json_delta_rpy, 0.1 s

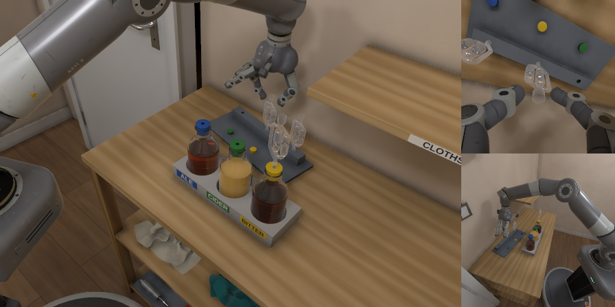R 663 -414 170, 11 1 -99, 23 97 3, 34, tips 0 -30 176, 30 125 157, 0 27 178, -30 124 157. Base. Camera -238 -528 754, 72 18 -67, 27 -96 3

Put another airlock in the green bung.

{"arm": {"grip": 0.19, "thumb": {"thumb_x": 0.0, "thumb_y": 5.3, "thumb_z": -0.6}, "middle": {"middle_x": 0.0, "middle_y": -5.0, "middle_z": 0.0}}}
